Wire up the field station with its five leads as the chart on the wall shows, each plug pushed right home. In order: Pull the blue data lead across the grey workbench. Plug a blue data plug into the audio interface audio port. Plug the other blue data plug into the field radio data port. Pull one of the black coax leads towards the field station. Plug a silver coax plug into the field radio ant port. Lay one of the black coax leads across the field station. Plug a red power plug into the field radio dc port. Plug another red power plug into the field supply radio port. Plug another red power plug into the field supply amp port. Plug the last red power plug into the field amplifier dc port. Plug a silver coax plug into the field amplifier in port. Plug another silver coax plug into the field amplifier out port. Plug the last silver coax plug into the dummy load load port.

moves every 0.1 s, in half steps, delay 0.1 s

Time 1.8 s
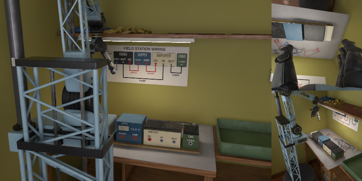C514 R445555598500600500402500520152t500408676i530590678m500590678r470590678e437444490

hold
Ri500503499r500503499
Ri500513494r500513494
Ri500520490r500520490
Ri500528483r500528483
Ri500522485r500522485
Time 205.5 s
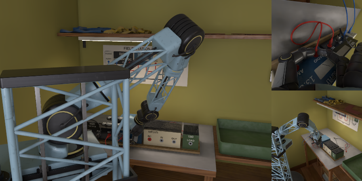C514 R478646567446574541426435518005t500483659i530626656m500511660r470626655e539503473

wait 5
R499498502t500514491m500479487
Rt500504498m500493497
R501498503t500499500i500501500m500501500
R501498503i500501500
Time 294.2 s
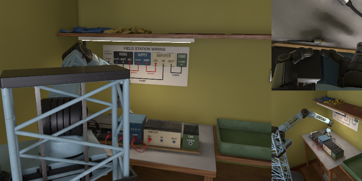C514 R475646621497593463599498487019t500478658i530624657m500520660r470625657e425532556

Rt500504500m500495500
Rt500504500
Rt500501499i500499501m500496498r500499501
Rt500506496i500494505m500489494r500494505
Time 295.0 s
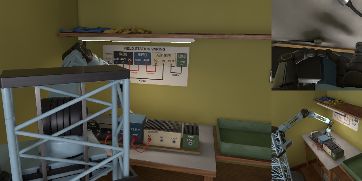C514 R475646621497593463599498487000t500485657i530623658m500509658r470623658e425532556

R500508493503498495500t500499501
R502508494503498495500
R502508494502496497500
R500508493502496497500
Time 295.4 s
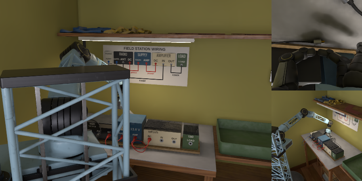C514 R475648619500594465599496488004t500485658i530624657m500512660r470624657e423531555

R501508491503498495500
R500508493505498496500
R501508496504498498500
R501510496501498498500
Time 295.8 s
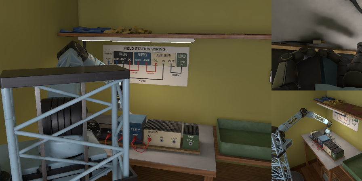C514 R475650618503594467599493491004t500485658i530624657m500513660r470624657e420529555

R501510496501498498500
R501510496503498499500
R498510496
R498510499
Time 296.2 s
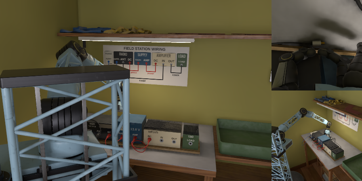C514 R476652617504595468599493492004t500485658i530624657m500513660r470624657e418529554

R499512502500498500500
R502510504
R502508504
R501512506
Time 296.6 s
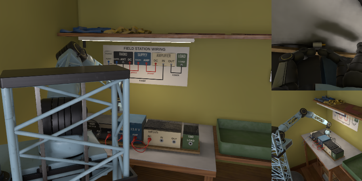C514 R476654617504595468600493493004t500485657i530624657m500513660r470624657e419530555

R501512506
R502506508501500498500
R501504510502500497500
R500504512504500498500
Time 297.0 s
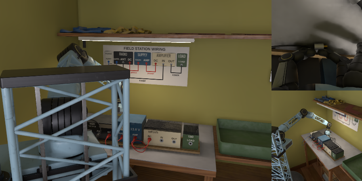C514 R476656619505595469599492493004t500485658i530624657m500513660r470624657e419533556

R501502510
R501500506501500498500
hold
hold
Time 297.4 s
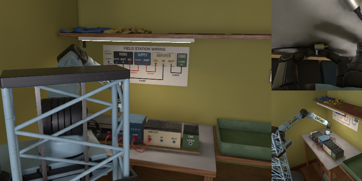C514 R476656621506595470599491493004t500485658i530624657m500513660r470624657e419534556

hold
hold
R500500507
R502500518
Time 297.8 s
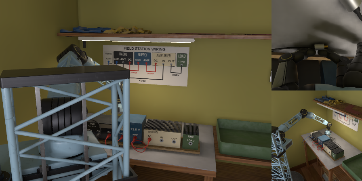C514 R476656621506595470599491493004t500485658i530624657m500513660r470624657e419534556

R502500530501500498500
R503500540
R502500544503500499500
R503502543
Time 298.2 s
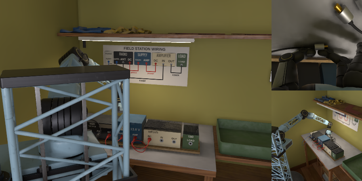C514 R476656628507595471599490493004t500485658i530624657m500513660r470624657e423540558

R501502532
R502500523503500499500
R501500513
hold
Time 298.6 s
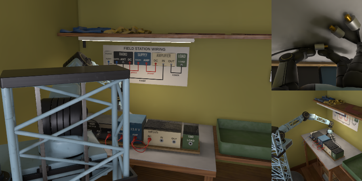C514 R477656635508596472599490493004t500485658i530624657m500513660r470624657e426544559

hold
hold
R498484499500502500500t500496500m500504500e491494496
R498464499502504501500t500491501m500507501e480488494
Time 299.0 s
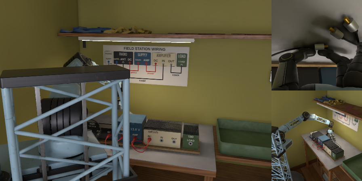C514 R477656635507596472599490492004t500485658i530624657m500513660r470624657e425543559

R499432502504512501500t500489500m500510500
R503410507507526500500t500491500m500509500
R502400516508544498500
R502406523509560497500e520456492
